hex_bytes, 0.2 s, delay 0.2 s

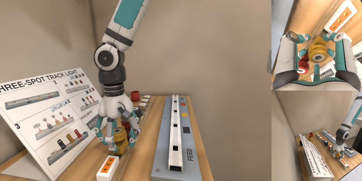R -71 260 418, 0 100 1, -84 -1 53, 68, tips 0 -44 147, 41 -13 146, 26 35 147, -23 32 145, -41 -14 146. Base. Camera 318, -2 25 97, 100 8 0

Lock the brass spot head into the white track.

7FC80A7A58008008008AB8008008008008008008008008008297BD7EA800800800800800800
